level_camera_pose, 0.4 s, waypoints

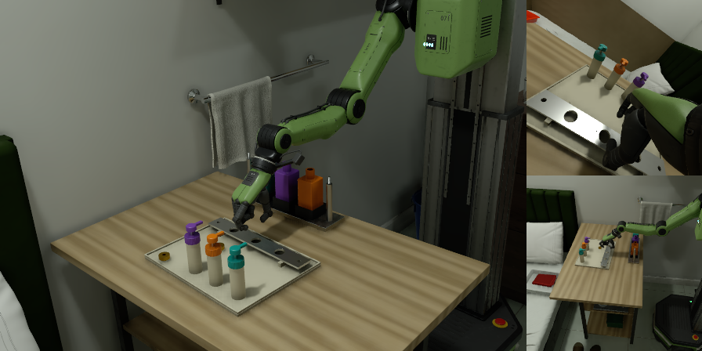R -53 683 1271, 4 100 -4, -72 0 -69, 27, tips 15 18 108, 16 77 108, 6 44 72, -10 40 66. Base. Camera 1505, -2 40 92, 100 5 0
R487671568504600496428500431027t500500500i500500500m500500500r500500500 B500500500

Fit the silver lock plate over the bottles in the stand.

R487682568504600496428500431030t500497499i500502500m500500503
